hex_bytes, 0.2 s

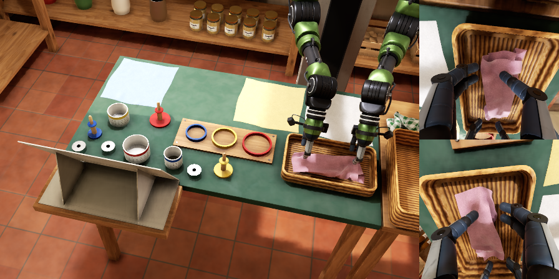R 349 1128 915, 0 100 -1, 23 1 97, 37, tips 0 -27 146, 12 26 147, -12 26 146. L 513 1128 892, 0 100 -1, -22 -1 -97, 36, tips 0 27 145, 12 -26 147, -12 -26 147. Base. Camera 1187, 1 76 65, 100 -1 0

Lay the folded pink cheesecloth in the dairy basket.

7F68028AF7E67FB7FFB538008008008008008008008008007FA8008B48167FA803B6E800800800800800800800800800800800800
